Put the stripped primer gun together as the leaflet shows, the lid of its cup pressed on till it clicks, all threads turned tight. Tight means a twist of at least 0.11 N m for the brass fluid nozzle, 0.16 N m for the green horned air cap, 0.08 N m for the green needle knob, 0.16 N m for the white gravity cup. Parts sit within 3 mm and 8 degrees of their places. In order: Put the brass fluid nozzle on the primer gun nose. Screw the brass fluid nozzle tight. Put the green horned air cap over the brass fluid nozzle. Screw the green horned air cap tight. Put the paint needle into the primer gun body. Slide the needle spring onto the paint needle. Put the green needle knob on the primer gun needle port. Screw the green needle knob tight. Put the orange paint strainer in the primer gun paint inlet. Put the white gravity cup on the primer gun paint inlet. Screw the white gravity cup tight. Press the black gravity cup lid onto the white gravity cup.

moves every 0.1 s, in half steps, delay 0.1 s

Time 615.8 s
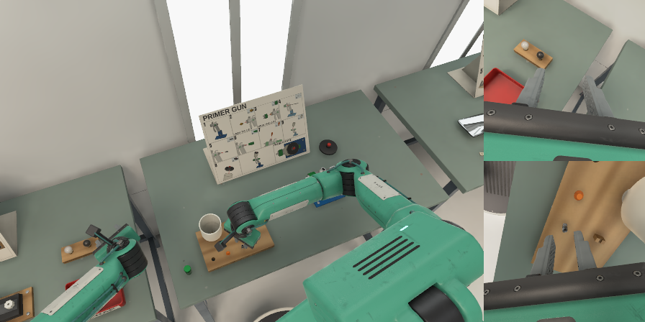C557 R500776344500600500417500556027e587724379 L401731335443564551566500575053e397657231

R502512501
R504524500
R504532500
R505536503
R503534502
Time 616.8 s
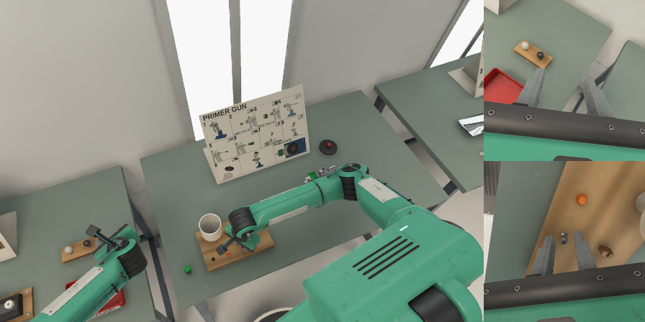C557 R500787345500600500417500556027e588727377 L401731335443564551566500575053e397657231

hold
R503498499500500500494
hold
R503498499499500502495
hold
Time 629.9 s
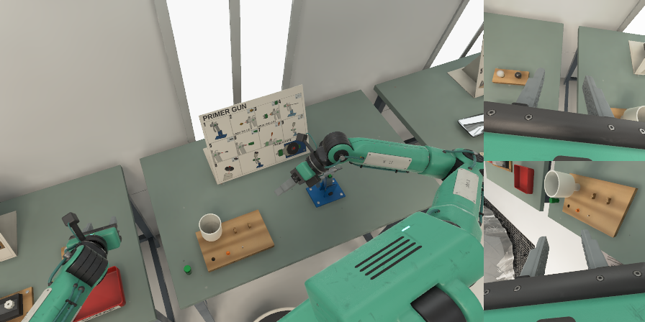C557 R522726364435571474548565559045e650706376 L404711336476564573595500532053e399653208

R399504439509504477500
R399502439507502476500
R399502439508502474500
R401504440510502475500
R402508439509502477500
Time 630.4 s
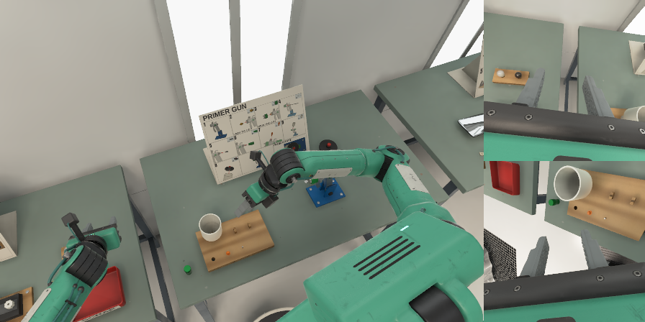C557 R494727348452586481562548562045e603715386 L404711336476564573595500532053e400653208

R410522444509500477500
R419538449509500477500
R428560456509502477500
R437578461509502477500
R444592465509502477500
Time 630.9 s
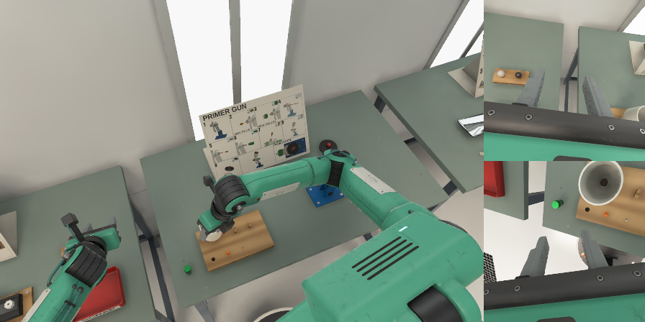C557 R472740334473596489571528565045e568715380 L404711336476564573595500532053e400653208

R447600467509502477500
R448606466509502477500
R450602467509502477500
R455590470507500481500
R463576476506500485500
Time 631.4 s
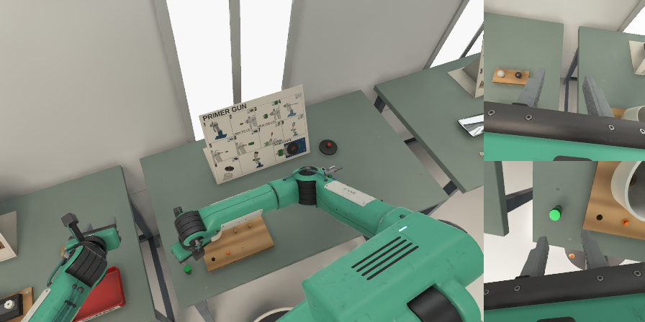C557 R458767326494600497575507565045e547718365 L404711336476564573595500532053e400653208

R475556483504502489500
R485536489504502493500
R494516494502500497500
hold
R503500499
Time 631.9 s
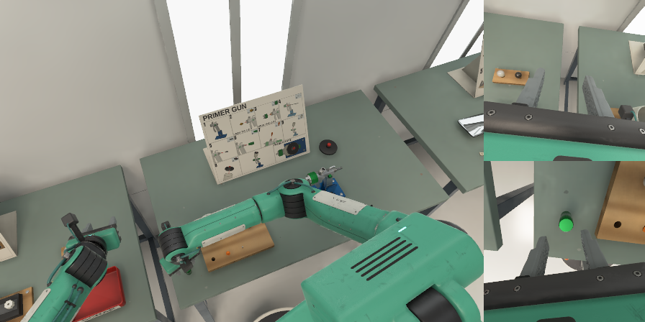C557 R454775323501600500576500565045e541719358 L404711336476564573595500532053e399653208

hold
hold
hold
R504498500
R505498503
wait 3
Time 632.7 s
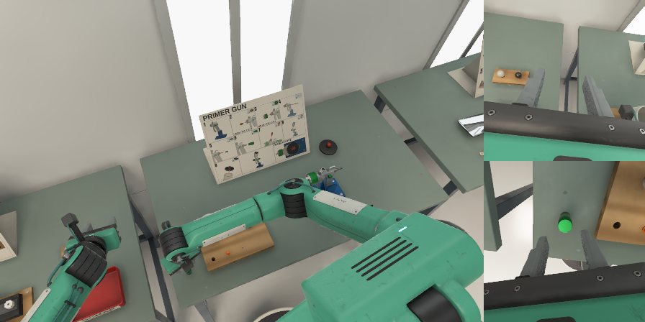C557 R454775324500600500576500565045e541719359 L404711336476564573595500532053e400653208

R503502499
R503510499
R503518499
R502526501
R502532501
R502536504
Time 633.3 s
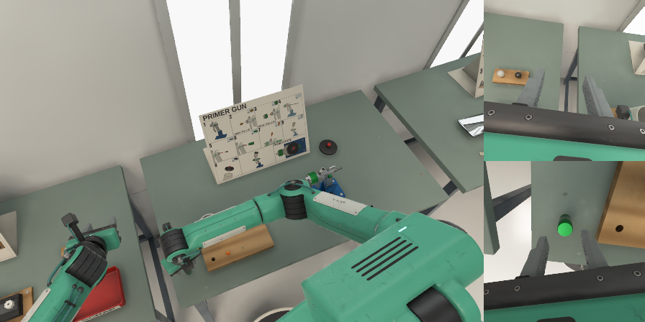C557 R454780324501600500576500565045e541721357 L404711336476564573595500532053e400653208

R501534503
R503530502
R503522499
R502514501
hold
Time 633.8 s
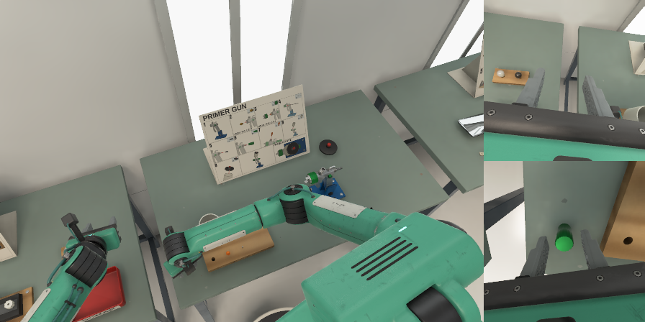C557 R454789324501600500576500565045e542723355 L404711336476564573595500532053e400653208

hold
R503496499501500503460
R504498500501500503460
R504498500500500500460
R503498499500500500477
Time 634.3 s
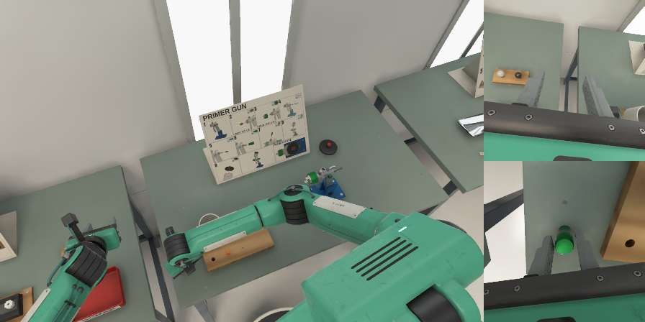C557 R454789325499600500576500565023e542724356 L404711336476564573595500532053e400653208

hold
R503498499500500500500
hold
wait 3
R503492499
R504484498
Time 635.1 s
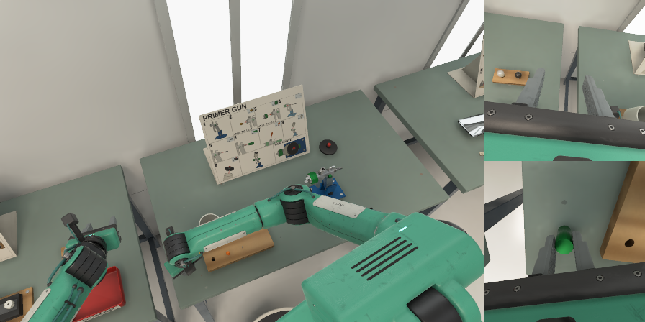C557 R454789325500600500576500565023e542723356 L404711336476564573595500532053e399653208

R510470499501498503500
R521458500499496506500
R539442500497492510500
R557430498495488513500
R573422498494482518500
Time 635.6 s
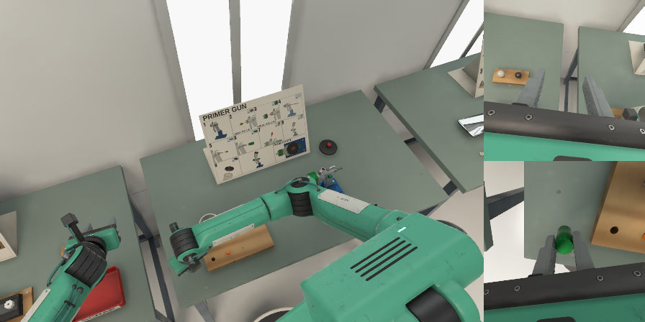C557 R461776324493600498572507569023e550722365 L404711336476564573595500531053e399653208

R586416499492480521500
R593414498494478522500
R597412496496478523500
R596416498495478525500
R599422504495478525500
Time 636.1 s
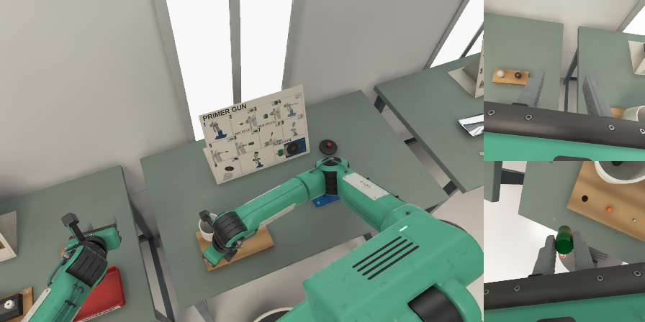C557 R484754324472596490554524581023e576718380 L404711336476564573595500531053e400653208

R601440517498478524500
R600456530499478525500
R600474546498478527500
R598490561500478528500
R596504574500480528500
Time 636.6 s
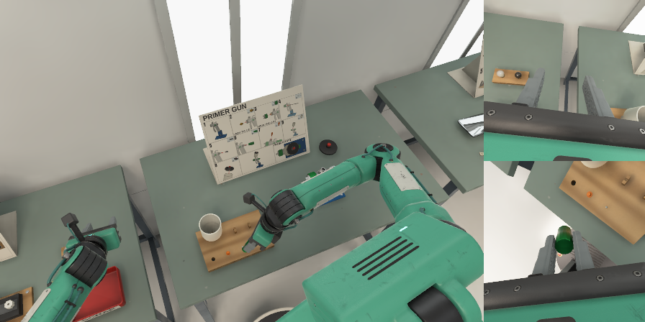C557 R510744334454587481530535589023e618712386 L404711336476564573595500531053e400653208

R598508582502482529500
R605504574505482528500e684410454
R616498567505482528500
R618490552505482528500
R615486541505484528500
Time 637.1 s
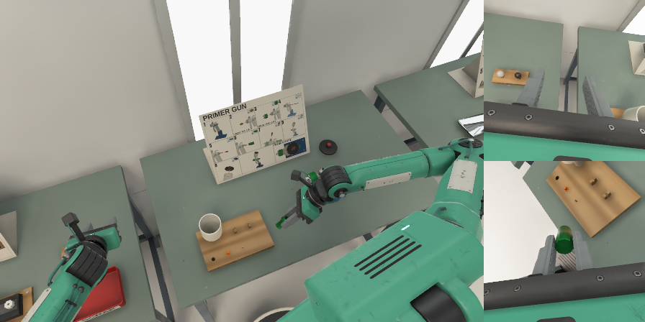C557 R538745353436573474505538592023e665688372 L404711336476564573595500531053e400653208

R603484534507486525500
R590488536506488522500
R583490536506488522500
R583492541505488524500
R583492541505490524500
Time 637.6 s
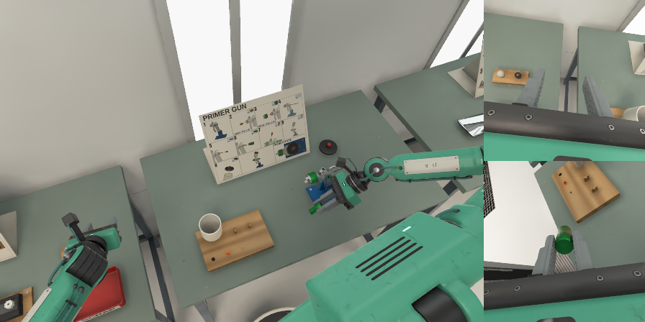C557 R564742363425559470487532594023e683664356 L404711336476564573595500532053e399653208

R589492546507490525500
R596494553509488528500
R599496564510488531500
R595504571509490533500
R583516580509490533500
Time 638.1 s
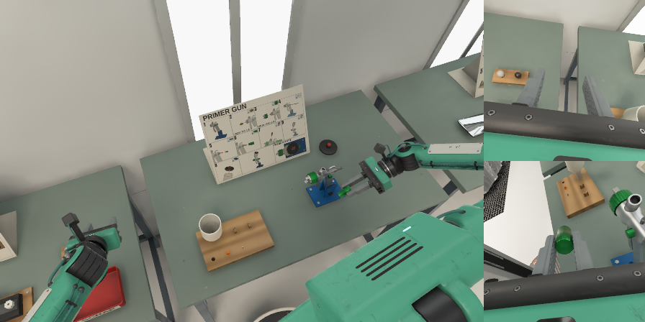C557 R589741379415540466472520594023e687656350 L404711336476564573595500532053e399653208

R569526588512490532500
R554536594512492532500
R544542597510494531500
R528540588512496532500
R508532567512496532500
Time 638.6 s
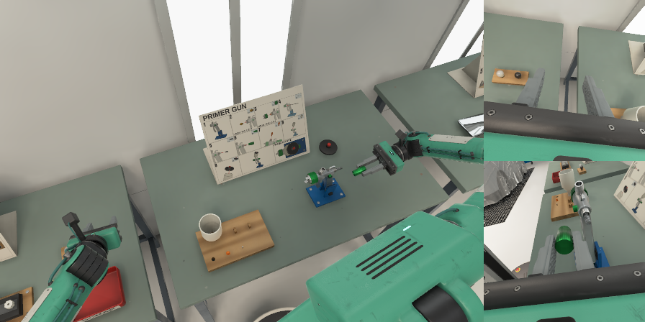C557 R604750404409518463463501593023e679675361 L404711336476564573595500532053e399653208

R487522539511496529500
R470512513508498526500
R466504494507500520500
R470498487505500515500e486514513
R480496491e492506507
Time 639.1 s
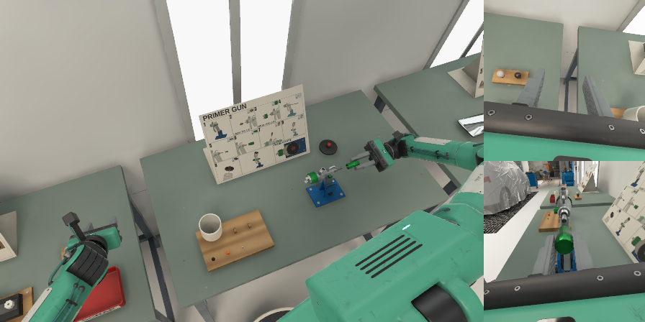C557 R597754408407500463463485592023e671686367 L404711336476564573595500532053e400653208

Re495504504
R498500496502500501500 L501498498
hold
hold
hold
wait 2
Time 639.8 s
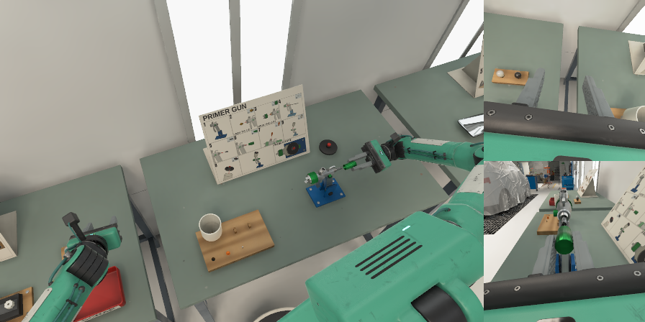C557 R597754408407500463463485592023e671687367 L404711336476564573595500532053e399653208

R498498496
hold
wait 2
R500494496
R498490496500498500500
R496488495
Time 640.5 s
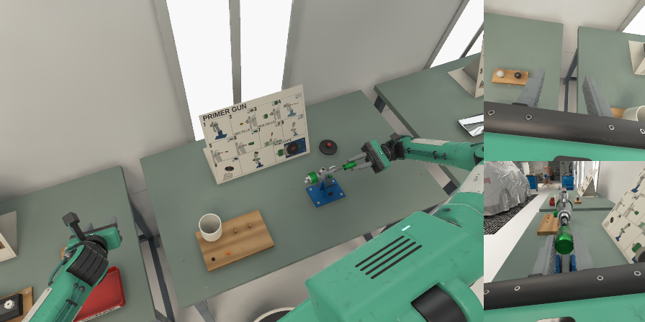C557 R596753408407500462463485592023e671686367 L405711336476564573595500532053e400653208

R494490494
R494492494
R492494493
R490496494
R490498494
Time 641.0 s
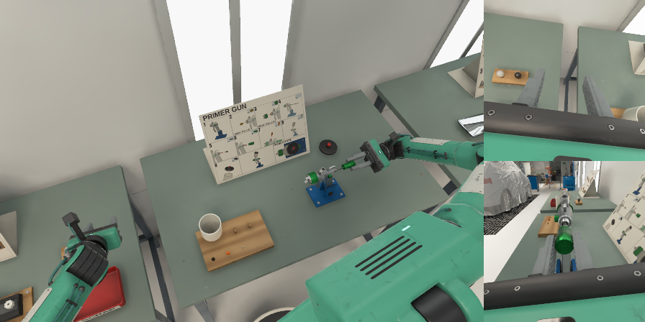C557 R594752407408500462462485591023e672685367 L404711336476564573595500532053e400653208

R490498494
R491498492
R489498491
R488498493
R490498494
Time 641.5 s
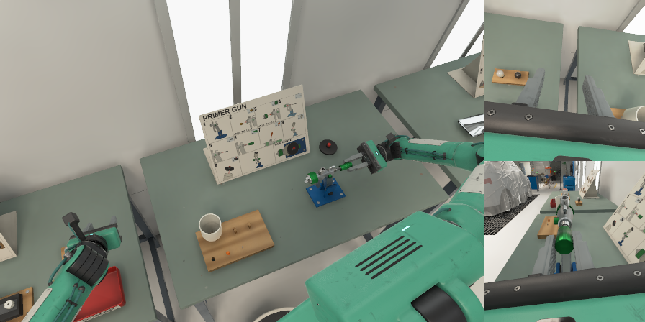C557 R591752406408500462462485591023e672685367 L404711336476564573595500532053e400653208

R490498494
R491498492
R491498492
R490498494
R490498494
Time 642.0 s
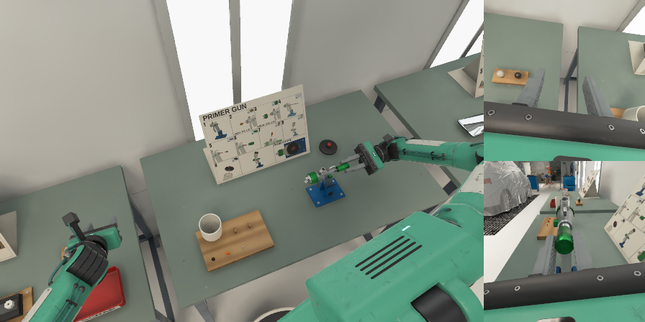C557 R589752405408500462462485591023e671686367 L404711336476564573595500532053e400653208

R488498493
R491498492
R491498492
R489496491
R499498497500500500500
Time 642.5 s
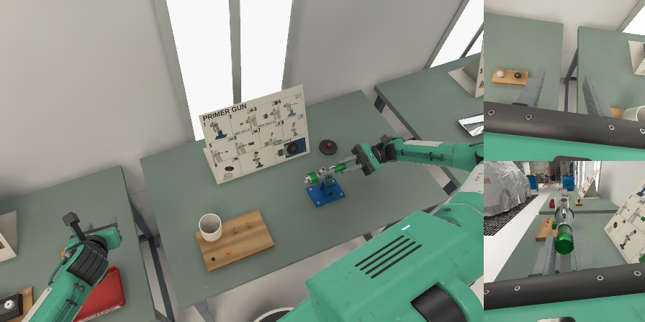C557 R586752404407500462463485592023e671686367 L405711336476564573595500532053e399653208

R500498496
hold
hold
hold
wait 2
R499496495477500491500
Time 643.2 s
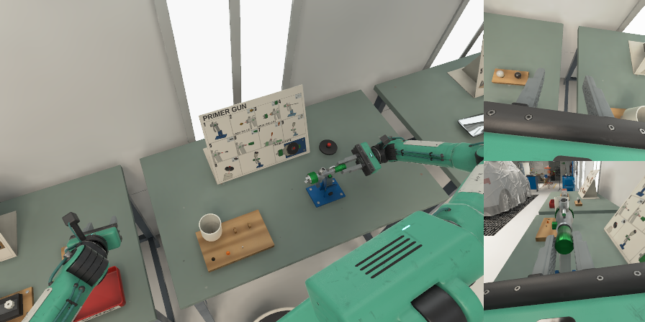C557 R586752404407500462463485592023e671686367 L405711336476564573595500532053e400653208

R499496495441498478500
R497498494420498467500
R495498493412498465500
R495498493410498464500
R495498493412498465500
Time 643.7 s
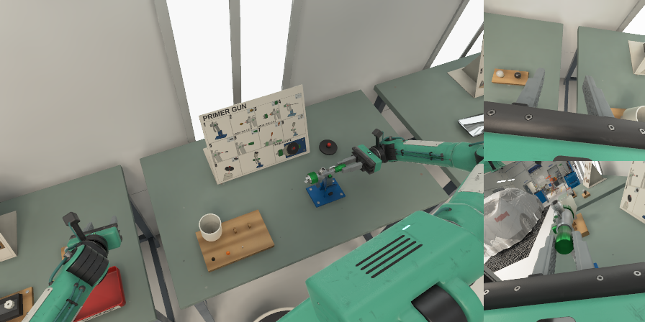C557 R586752404407499462466546582023e671685367 L405711336476564573595500532053e400653208

R495498493411498462500
R495498493411498462500
R495498493410498464500
R495498493410498464500
R495498493412498465500
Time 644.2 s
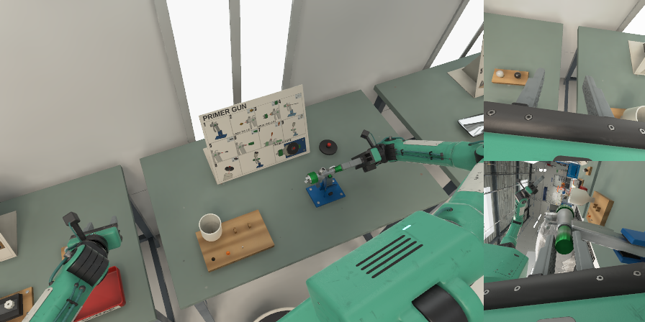C557 R586752404407499462492598519023e671685368 L405711336476564573595500532053e400653208

R495498493410498464500
R495498493410498464500
R495498493410498464500
R495498493412498465500
R495498493412498465500
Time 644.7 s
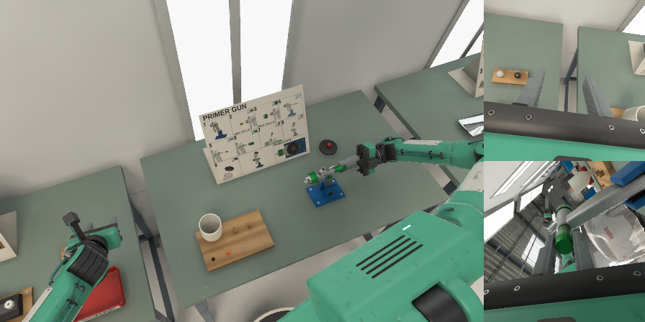C557 R586752404407500463523579443023e670684369 L405711336476564573595500532053e400653208

R495498493410498464500
R495498493410498464500
R495498493410498464500
R495498493412498465500
R495498493412498465500
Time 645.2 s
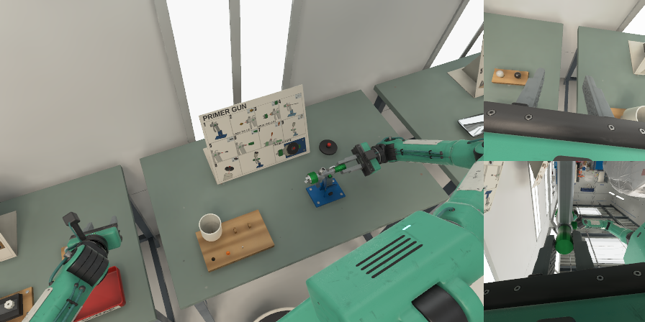C557 R586752404407499463537503407023e670683369 L405711336476564573595500532053e399653208

R493498492410498464500
R495498493410498464500
R495498493410498464500
R493498492410498464500
R493498492420498467500
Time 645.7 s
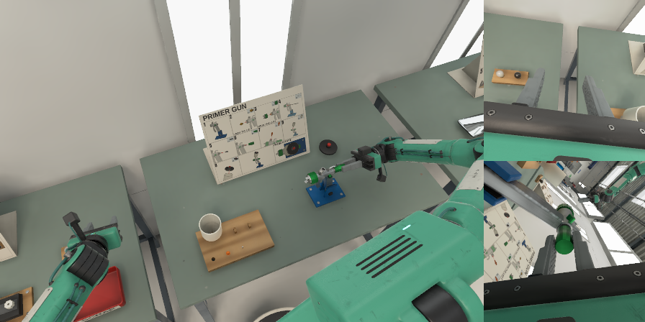C557 R586752404407500463525425439023e670682370 L405711336476564573595500532053e399653208

R493498492443498479500
R495498493460498486500
R493498492468498488500
R493498492470498487500
R493498492470498487500
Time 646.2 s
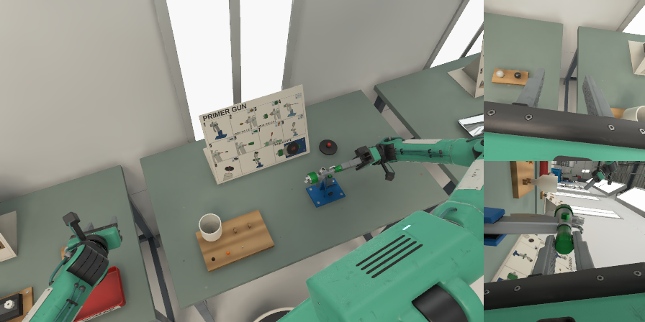C557 R586752404407500463509403478023e669682370 L405711336476564573595500532053e399653208

R495498493470498487500
R495498493469498489500
R493498492469498489500
R493498492470498487500
R493498492470498487500
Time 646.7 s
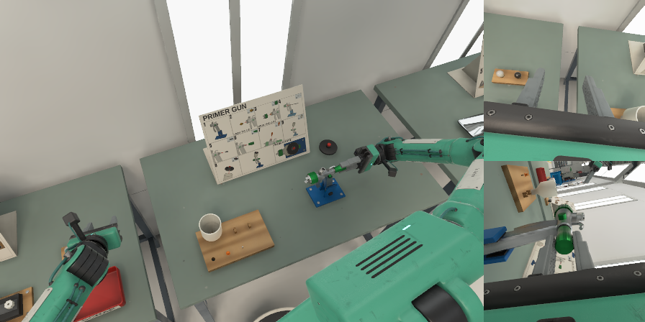C557 R586752404407500463499400505023e669682370 L405711336476564573595500532053e400653208

R495498493470498487500
R495498493469498489500
R493498492469498489500
R493498492477500491500
R493498492489500496500
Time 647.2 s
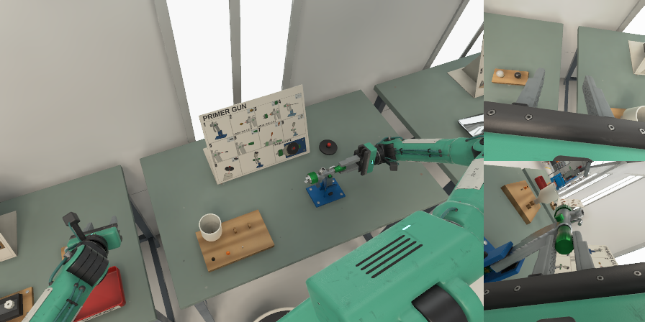C557 R586752404407499462488406531023e669682370 L405711336476564573595500532053e400653208

hold
hold
R502498497
R506498497
hold
hold
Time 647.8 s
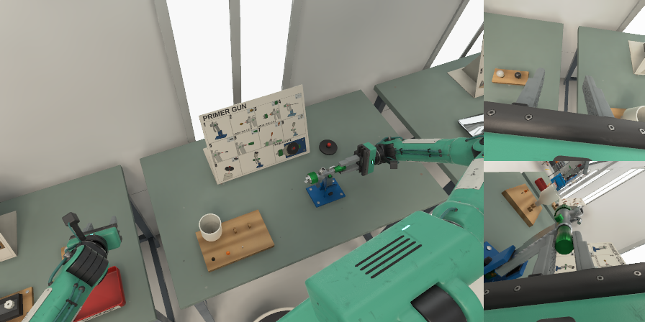C557 R586752404407500462487407533023e669682370 L404711336476564573595500532053e399653208

hold
R508498498
R510498499
hold
hold
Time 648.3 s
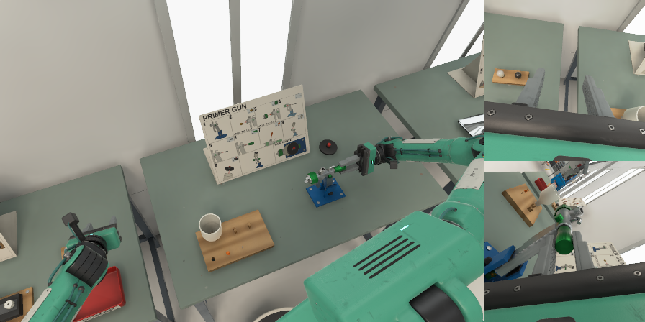C557 R586752404407500462487407533023e669682370 L404711336476564573595500532053e400653208

hold
R504498498
hold
R504498498
hold
R501498498
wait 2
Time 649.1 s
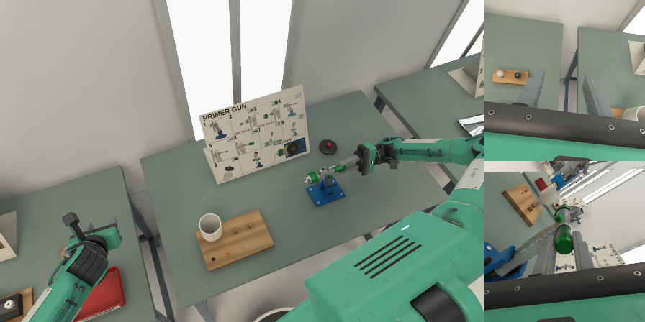C557 R586752404407500462487407533023e669682371 L405711336476564573595500532053e400653208

hold
R501498498500500500510
R501498498500500500508
hold
hold
R502498497510500503500
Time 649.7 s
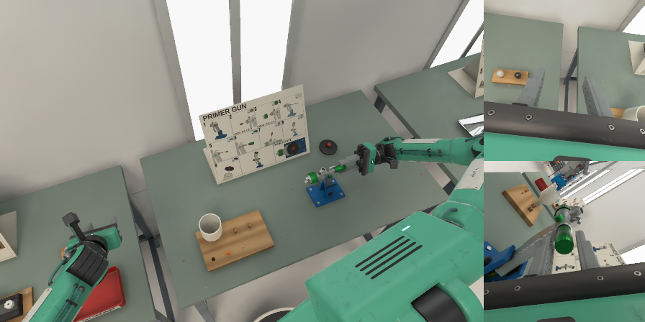C557 R586752404407500462487407533031e669682371 L405711336476564573595500532053e400653208

R505498496545500519500
R508498498580500533500
R505498499595500539500
R501498498599502541500
R498498499599502541500
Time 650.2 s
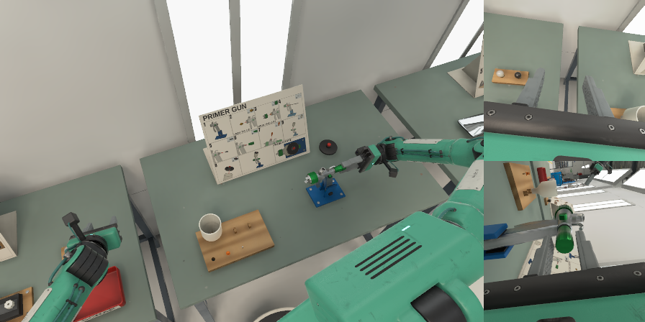C557 R587752404408499462510403477031e670683369 L405711336476564573595500532053e399653208

R499498497602500540500
R499498497600500539500
R499498497599502541500
R499498497599502541500e499502502
R499498497600502539500
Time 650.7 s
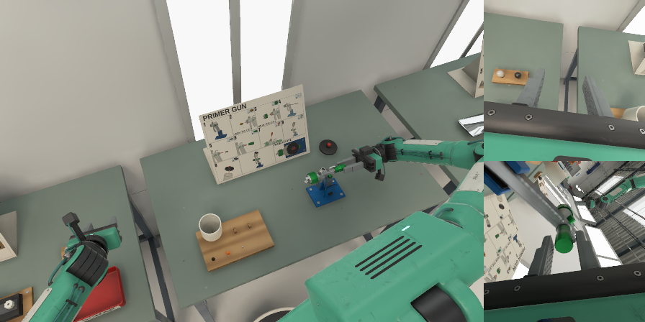C557 R587752404407499462536468412031e670684368 L404711336476564573595500532053e400653208

R498496499602500540500
R498498496600500539500
R498498496599502541500
R499498497599502541500
R499498497599500541500
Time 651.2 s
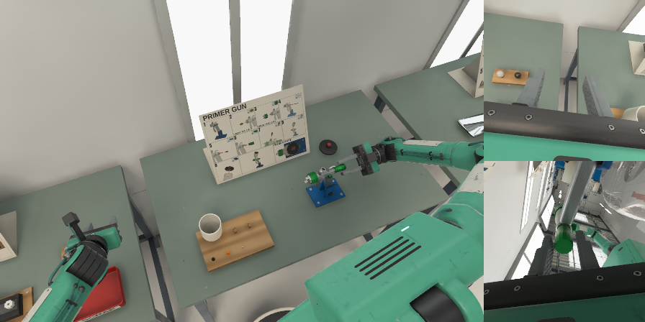C557 R586752404407499462529562427031e671686367 L404711336476564573595500532053e400654208

R499498497600500539500
R499498497602502540500
R499498497599502541500
R499498497599500541500e497506501
R499498497599500541500
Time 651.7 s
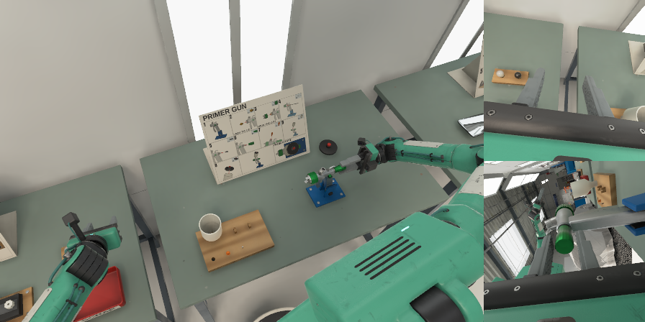C557 R586752404407499462496600508031e672687366 L404711336476564573595500532053e400654208

R498498499599500541500
R499500497601500542500
R499498497601502542500
R499496497599502541500
R499496497600500539500
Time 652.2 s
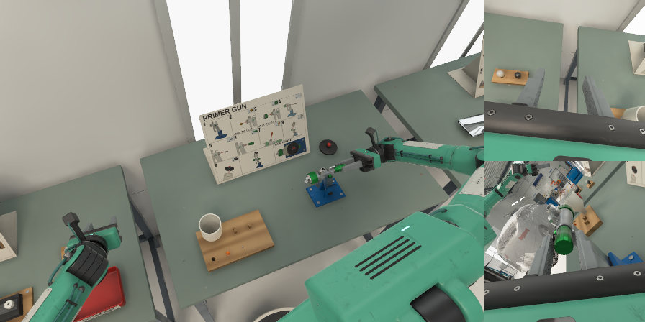C557 R586752404407499462466547581031e673689365 L404711336476564573595500532053e400653208

R499498497590500536500e497504501
R499500497554500522500
R498498499520500509500
R499498497
hold
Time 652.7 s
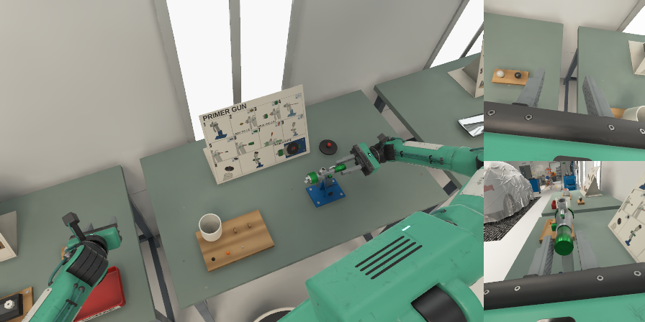C557 R585752404408499462462492592031e672690365 L404711336476564573595500532053e399653208

R502498497500500500469
hold
hold
hold
R501498498491500495500
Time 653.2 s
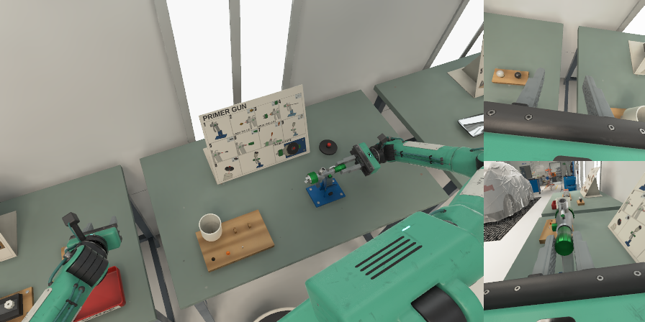C557 R585752404408499462462492592023e672689365 L404711336476564573595500532053e400653208

R499498497455500481500
R499498497420500467500
R499498497405500461500
R499498497401500459500
R499498497401498459500
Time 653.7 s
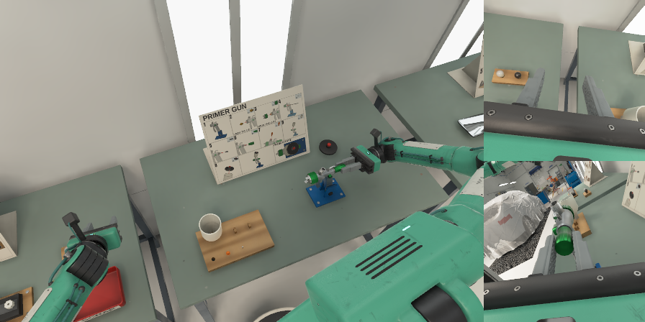C557 R585752404407499462468552579023e672688365 L405711336476564573595500532053e399653208

R499498497401498459500
R499498497401500459500e494492510
R499498497401500459500
R499498497403498460500
R499498497401498459500
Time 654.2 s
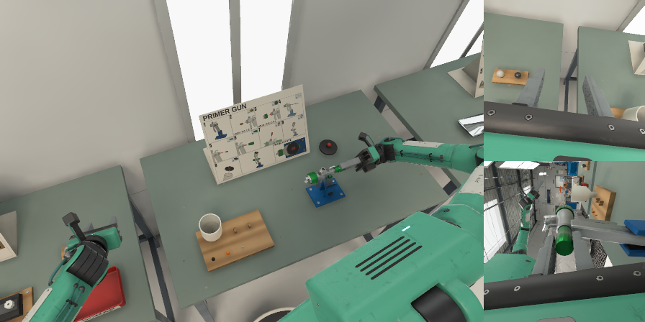C557 R585752404407500462499600502023e672687367 L404711336476564573595500532053e400653208

R499498497401500459500
R499498497401500459500
R499498497400500461500
R499498497400498461500
R499498497403498460500e492494509
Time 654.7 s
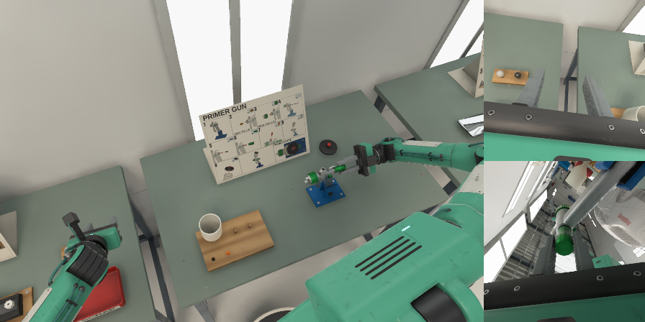C557 R585752404407499462531557424023e671686367 L404711336476564573595500532053e400653208

R499498497401498459500
R499498497401498459500
R499500497401500459500
R499500497401500459500
R499500497400498461500
